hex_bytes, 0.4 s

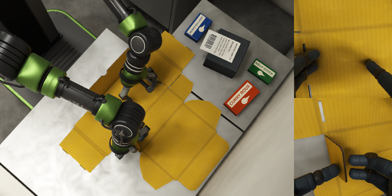R -28 1204 173, 27 95 14, 64 -28 72, 12, tips 0 -13 123, 12 16 127, -12 16 127. L -15 1230 343, 18 97 -17, -77 3 -63, 80, tips 0 48 144, 12 -47 147, -12 -50 145. Base. Camera 2030, 1 97 25, 100 -1 0

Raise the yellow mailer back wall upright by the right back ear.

7F37A57FD85F7AF7D8D108007A985C80082383580082883080080080080080080061A800800800800800800800800800800800800
